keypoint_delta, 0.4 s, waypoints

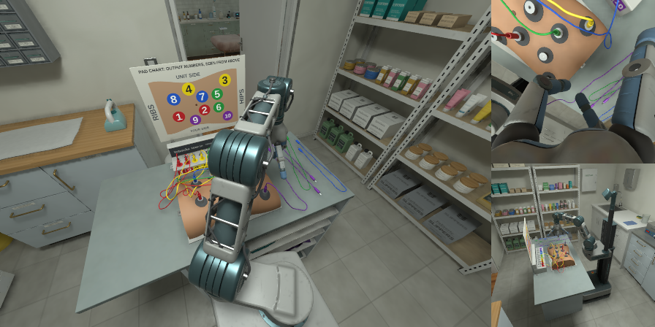R 94 477 515, 0 100 0, 96 0 29, 19, tips 0 -19 158, 123 0 139, 0 19 158, -123 0 138. Base. Camera 1568, 0 71 70, 100 0 0

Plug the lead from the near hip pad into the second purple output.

R529564641497500497503500507t500500500i500500500m500500500r500500500 B500500500
